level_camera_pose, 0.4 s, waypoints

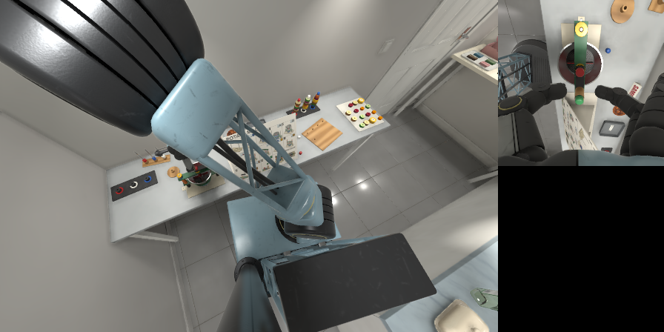R -289 719 392, 0 100 0, -39 0 92, 44, tips 0 -35 158, 30 125 157, 0 33 160, -30 125 157. Base. Camera 982, 0 89 45, 100 0 0
R428680348500600500461500592044t500500500i500500500m500500500r500500500 B500500500

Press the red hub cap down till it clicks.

R428667348500600500461500592045
